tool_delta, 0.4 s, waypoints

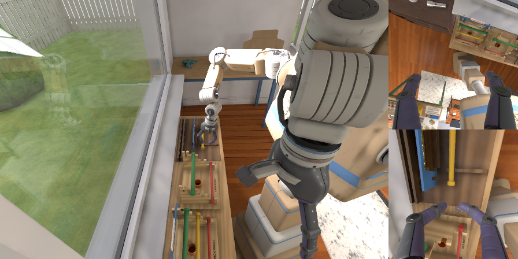R 34 813 800, -16 99 0, 99 16 -2, 24, tips 0 -21 145, 0 20 146. L 130 338 167, 0 100 0, -30 0 95, 126, tips 0 75 146, 0 -74 147. Base. Camera 1800, -3 67 75, 100 4 0

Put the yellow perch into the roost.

R645494543512500500501t500500500i500501500 L500500500 B500500500
